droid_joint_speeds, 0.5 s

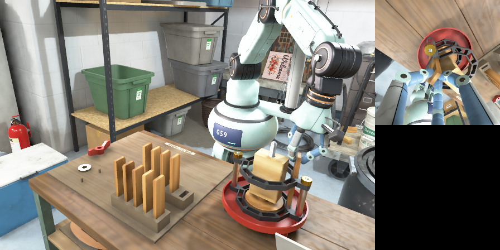R joints -44 41 70 -10 71 119, 452 388 206, 2 -14 -99, 31 -94 14, 6, tips 0 -17 145, 4 5 145, -7 5 144. Torso joints 320. Base. Camera 1121 528 549, -74 -54 -39, -60 80 4

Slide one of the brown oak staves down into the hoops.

[0.00, 0.04, 0.04, -0.01, -0.08, 0.02, 1.00, 0.000, 0.000, 0.000, 0.000, 0.000, 0.000, 0.000, 0.000, 0.000, 0.000, 0.000, 0.000, 0.000]
